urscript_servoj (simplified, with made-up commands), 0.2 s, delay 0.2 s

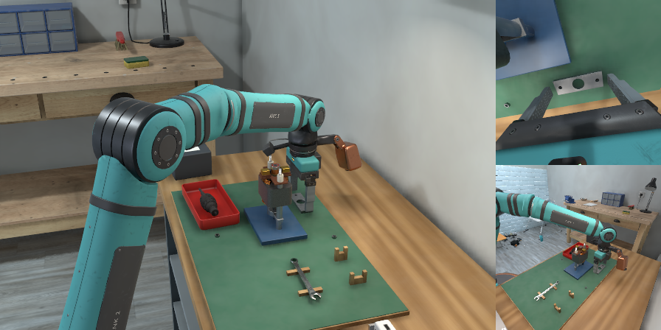R joints -41 20 87 0 73 40, 651 521 36, 0 0 -100, -3 100 0, 104. Camera 218 -686 728, 21 88 -43, 97 -24 -1
servoj([-0.7240, 0.3499, 1.5207, -0.0039, 1.2667, 0.6976])
rq_move(13)

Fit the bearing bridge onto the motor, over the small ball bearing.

servoj([-0.7242, 0.3540, 1.5345, -0.0038, 1.2482, 0.6979])
